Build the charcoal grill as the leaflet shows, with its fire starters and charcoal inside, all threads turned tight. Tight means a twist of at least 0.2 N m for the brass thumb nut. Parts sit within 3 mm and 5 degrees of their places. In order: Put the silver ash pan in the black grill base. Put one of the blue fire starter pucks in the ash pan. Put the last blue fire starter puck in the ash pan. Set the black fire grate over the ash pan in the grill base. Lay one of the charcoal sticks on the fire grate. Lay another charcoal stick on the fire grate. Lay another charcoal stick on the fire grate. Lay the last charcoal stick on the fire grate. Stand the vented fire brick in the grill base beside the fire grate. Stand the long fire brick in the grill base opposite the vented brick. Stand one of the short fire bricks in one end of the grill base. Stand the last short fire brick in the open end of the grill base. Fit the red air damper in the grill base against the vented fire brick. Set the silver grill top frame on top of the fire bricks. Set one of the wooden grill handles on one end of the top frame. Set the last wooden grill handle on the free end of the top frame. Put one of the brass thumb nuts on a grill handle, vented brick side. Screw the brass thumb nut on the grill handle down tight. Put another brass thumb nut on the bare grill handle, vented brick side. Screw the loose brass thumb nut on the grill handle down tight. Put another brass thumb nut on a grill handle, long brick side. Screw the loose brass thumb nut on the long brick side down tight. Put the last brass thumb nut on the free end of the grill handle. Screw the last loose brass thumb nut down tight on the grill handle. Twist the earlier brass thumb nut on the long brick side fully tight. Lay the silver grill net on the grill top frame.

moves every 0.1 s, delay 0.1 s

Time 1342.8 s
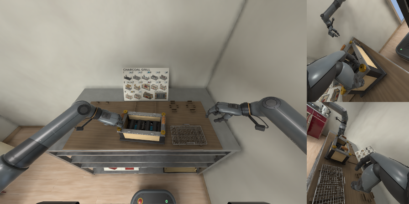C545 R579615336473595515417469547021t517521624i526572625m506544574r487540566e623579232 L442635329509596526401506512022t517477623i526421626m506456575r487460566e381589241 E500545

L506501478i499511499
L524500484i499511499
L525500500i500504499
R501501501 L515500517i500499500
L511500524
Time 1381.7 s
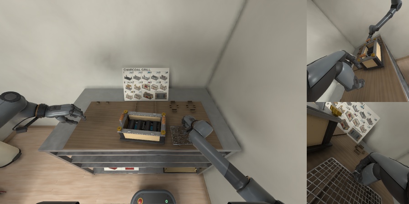C545 R555663353498599515488485598000t517549620i524557623m506557623r486559620e595614239 L397616327528595513414531460020t517479623i526429625m506456574r487459567e373570228 E500545

Rt501510495i499492497m500498499
Rt502513494i499490496m500497498
hold
Rm500497499
Ri499489496
hold
Rt503514493
Rm500497499
hold
R500497500
R500487500
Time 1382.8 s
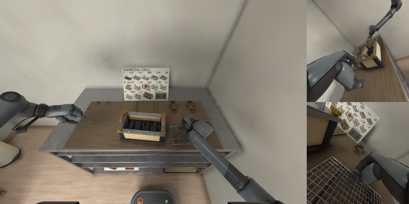C545 R555662353498599515488485598000t517549620i524558624m506556623r486559620e595614239 L397616327528595513414531460020t517479623i526429625m506456574r487459567e373570228 E500545

R500476500
R500468500
R500463500t503516492i499487495m500497498
R500461500t503519490i499485494m500496498
R500461500t504522488i499483493m500495498r500497499
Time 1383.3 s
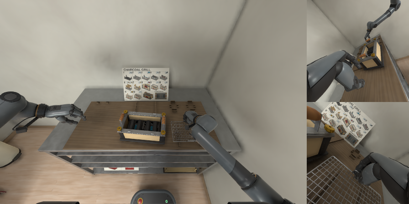C545 R555644353498599515488485598000t517549620i524558624m506555623r486559620e599611241 L397616327528595513414531460020t517479623i526429625m506456574r487459567e373570228 E500545

R500461500t504523486i499483492
R500461500t504523486i499483492m500494497
R500462500i499482492e510489513
R499461501r500496499
R491459501
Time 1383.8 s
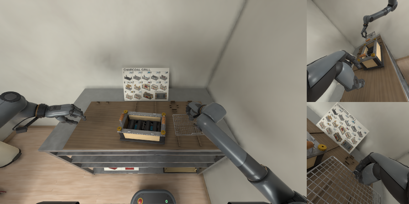C545 R554625353498599515488485598000t517550620i524557624m506554622r486559620e604606247 L397616327528595514414531460020t517479623i526429625m506456574r487459567e373570228 E500545

R480459502500501500500
R464471504500502500500
R451485505500502500500
R445494505500502500500t505523487
R445497505r500496499
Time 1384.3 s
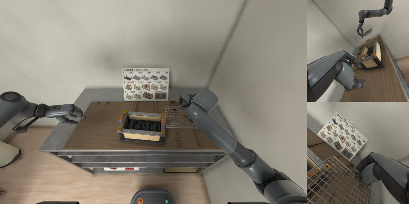C545 R535613354498599516491484598000t517550620i524557624m506554622r486559620e595608263 L397616327528595513414531460020t517479623i526429625m506456574r487459567e373570228 E500545

R446499505500501500500
R446499505500502500500
R445499505
R445498505500501500500e463497528
R445498505501501500500e463495526
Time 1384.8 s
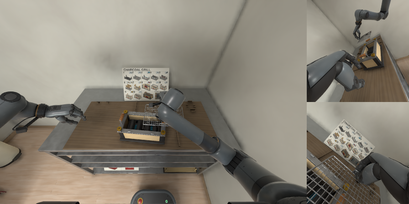C545 R505612357499599516493484598000t517550620i524558624m506554622r486558621e576609279 L397616327528595513414531460020t517479623i526429625m506456574r487459567e373570228 E500545

R446500505501501500500e461494523
R448506505500502501500r500496498e461495517
R453512504500502501500e465495512
R468520502e481497506
R485525501500501500500r500497499e499496505
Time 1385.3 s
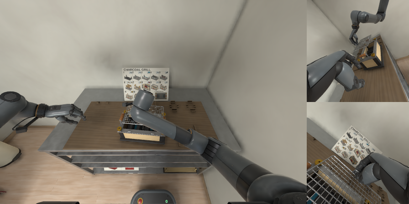C545 R480617358500599517496483598000t517550620i524558624m506554622r486558620e558606287 L397616327528595513414531460020t517479623i526429625m506456574r487459567e374570228 E500545

R497518500e506496503
hold
hold
hold
hold
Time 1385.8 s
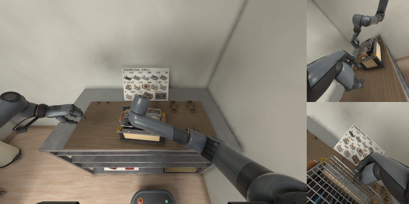C545 R479622359500599517497483598000t517550620i524558624m506554622r486558620e559605288 L397616327528595513414531460020t517479623i526429625m506456574r487459567e373570228 E500545

hold
hold
hold
hold
hold
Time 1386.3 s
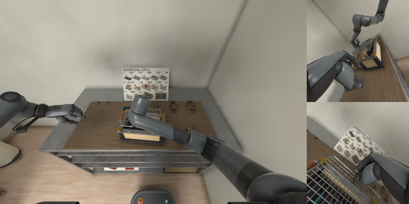C545 R479622359500599517497483599000t517550620i524558624m506554622r486558620e559605288 L397616327528595513414531460020t517479623i526429625m506456574r487459567e373570228 E500545

R500501500497500500500
R501503500495499500500
R502506501492499500500
R503510501491500500500
R501517500494500500500
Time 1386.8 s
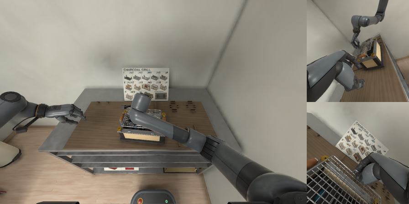C545 R480625359500600507496493600000t517550620i524558624m506554622r486558620e558604288 L397616327528595514414531460020t517479623i526429625m506456574r487459567e373570228 E500545

R500523499
R500520499
R501512499
hold
hold
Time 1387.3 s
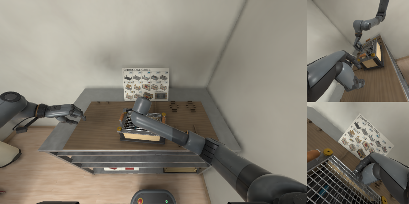C545 R480633358500600505496495600000t517550620i524558624m506554622r486558620e558607286 L397616327528595513414531460020t517479623i526429625m506456574r487459567e373570228 E500545

hold
hold
R500499500
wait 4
R499504500499500500500
R499508500
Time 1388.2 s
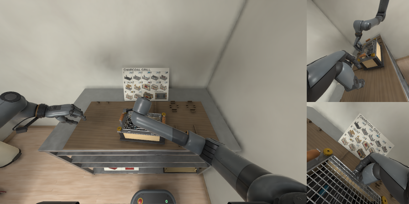C545 R480633359500600505496495600000t517550620i524558624m506554622r486558620e558607286 L397616327528595513414531460020t517479623i526429625m506456574r487459567e373570228 E500545

R500508500
R500505500t504518490i499486494m500496498r500497499
R501503500t501506497i500495498m500499499r500499500
Rt500499500i500501500m500501500r500501500
Rt500499500i500501500m500501500
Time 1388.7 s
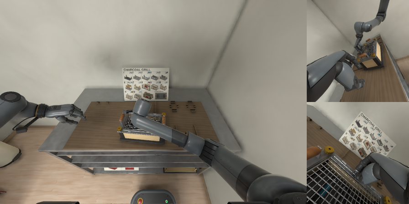C545 R480636359500600505496495600000t517549620i525558624m506555623r486558621e558607286 L397616327528595514414531460020t517479623i526429625m506456574r487459567e373570228 E500545

Rt500498500i500502500m500502500r500502500
R500500500t500498500i500502500m500503500r500503500 L500500500
Rt499490501i501505500m500506500r499506500
Rt499478503i501509501m500510502r499509500
Rt499474503r499507500
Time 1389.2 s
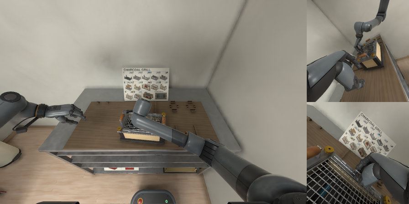C545 R480636359500600505496495600006t517541621i525565624m506562623r486565620e558607286 L397616327528595514414531460020t517479623i526429625m506456574r487459567e373570228 E500545

Rt500478502i500504500m500506501r500503500
Rt500485502i500499500
Rt500490501i500499500
Rt500493501
Rt500495501
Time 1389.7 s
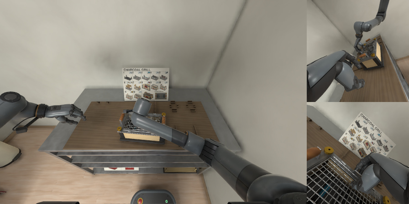C545 R480636359500600505496495600030t517521623i525568625m506568624r485568620e558607286 L397616327528595514414531460020t517479623i526429625m506456574r487459567e373570228 E500545

hold
Rt500497502
Rt500498502
R500501499t500499502
R501492499t500499501
R501481500t500499500
R500475501t500503499e500493508
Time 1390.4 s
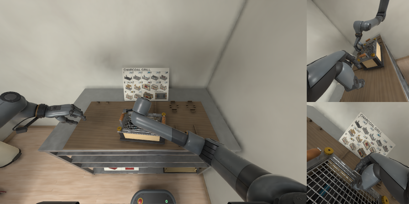C545 R480632359500600504496496600030t517521625i525568625m506568624r485568620e557606287 L397616327528595513414531460020t517479623i526429625m506456574r487459567e373570228 E500545

R499478500t500504499e500493508
R501487500
hold
hold
hold
hold
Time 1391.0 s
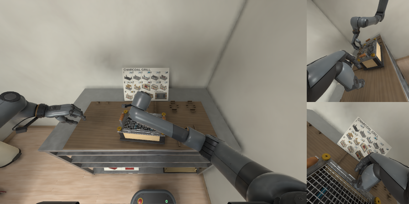C545 R480626359500600505496495600026t517525624i525568625m506568624r485568620e557604289 L397616327528595514414531460020t517479623i526429625m506456574r487459567e373570228 E500545

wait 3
R504486499501496500500
R510473497502491501500t500498500i500503500m500503501r500502500
R526472493503488502500t500492500i501508500m500509501r499508500
R541480489503487502500t500487500i501513500m500514501r499513501
R550487487503487502500t500486500i501514500m500514500r499514501
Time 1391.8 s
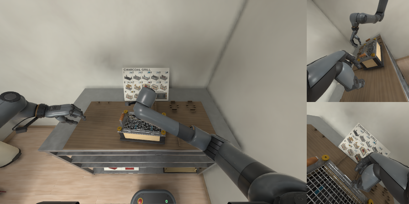C545 R487616357498600508483492598036t517520624i526573625m506573625r485573621e570605286 L397616327528595513414531460020t517479623i526429625m506456574r487459567e374570228 E500545

R552492487503487502500e554501472
R552495487503487502500
R551495487502487502500
R551495488502487501500
R552495488502488501500
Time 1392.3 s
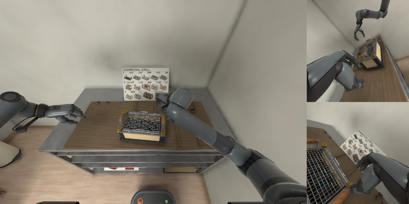C545 R514612350491599512460486590060t517509624i527585625m506585625r484585622e597603269 L397616327528595514414531460020t517479623i526429625m506456574r487459567e373570228 E500545

R552495487502488502500
R552495487503488502500
R552495487503487502500
R552495487502487501500
R551495487502488501500
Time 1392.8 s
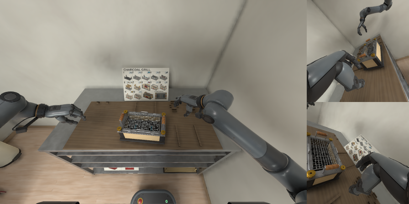C545 R542609344485598515440479578060t517508624i527585625m506585625r484585622e616591247 L397616327528595514414531460020t517479623i526429625m506456574r487459567e373570228 E500545

R551495487502488502500e513482467
R552495488502487502500e506491472
R551496488503487502500e501498478
R549504488503486502500e498504485
R544513489502485502500e496508492
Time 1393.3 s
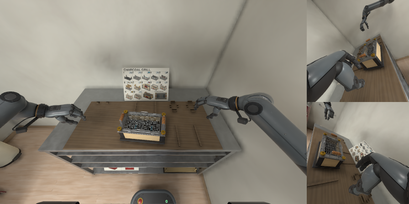C545 R569607338478596516425472560060t517508624i527585625m506585625r484585622e620587232 L397616327528595514414531460020t517479623i526429625m506456574r487459567e373570228 E500545

R529520493502487501500
R513524497501491501500
R504518499500495501500
hold
hold
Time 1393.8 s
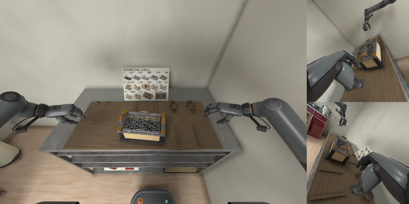C545 R580615336473595516417468546060t517508624i527585625m506585625r484585622e618590232 L397616327528595513414531460020t517479623i526429625m506456574r487459567e373570228 E500545

hold
hold
hold
hold
hold
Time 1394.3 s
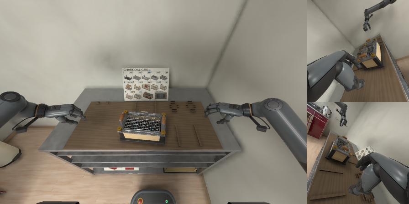C545 R580616336473595515417469546060t517508624i527585625m506585625r484585622e618590232 L397616327528595514414531460020t517479623i526429625m506456574r487459567e373570228 E500545

hold
hold
hold
hold
hold
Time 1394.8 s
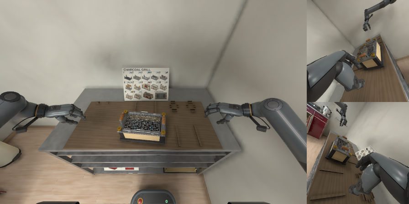C545 R580615336473595515417469546060t517508624i527585625m506585625r484585622e618590232 L397616327528595514414531460020t517479623i526429625m506456574r487459567e373570228 E500545

done
